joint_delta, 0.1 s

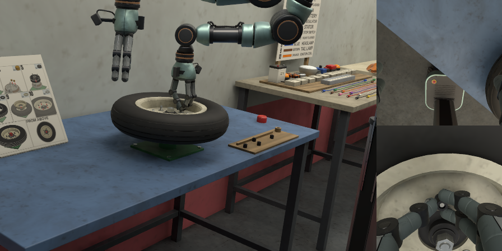R joints 14 11 71 11 -87 -144, 485 -320 140, -2 1 -100, -77 63 2, 0, tips 0 -10 146, 12 7 147, -12 8 147. L joints 49 -15 46 -10 -96 101, 637 90 314, 0 0 -100, 0 -100 0, 126, tips 0 75 145, 12 -74 147, -12 -74 147. Torso joints 939. Base. Camera 506 1303 528, -3 -96 -27, -100 1 9

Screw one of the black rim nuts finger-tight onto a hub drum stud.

R492499507497509743500t500510496i500492497m500492497 L502500497500501500500 B500500500
